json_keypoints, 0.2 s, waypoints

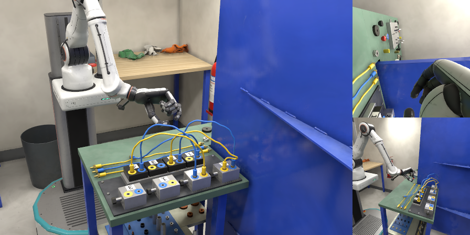R 622 276 162, 74 29 -60, -17 95 26, 12, tips 24 43 155, 25 91 157, 9 62 106, -14 58 94, -30 55 84. Base. Camera 1834 -303 787, -82 40 -41, 43 90 2
{"arm": {"points": [533.3, 240.4, 234.0, 625.1, 260.3, 157.7, 619.8, 290.8, 166.0], "thumb": [24.3, 43.1, 154.6], "index": [24.7, 91.3, 156.8], "middle": [8.7, 61.5, 105.6], "ring": [-14.3, 57.6, 93.8], "little": [-30.1, 55.4, 84.5]}, "base": [0.0, 0.0, 0.000]}

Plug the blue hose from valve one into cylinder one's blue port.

{"arm": {"points": [542.1, 203.1, 253.8, 622.2, 230.3, 167.2, 615.8, 260.6, 176.8], "thumb": [24.4, 43.0, 154.6], "index": [24.7, 90.7, 156.6], "middle": [8.7, 61.7, 105.9], "ring": [-14.3, 57.6, 94.0], "little": [-30.4, 55.3, 84.4]}, "base": [0.0, -0.1, 0.000]}
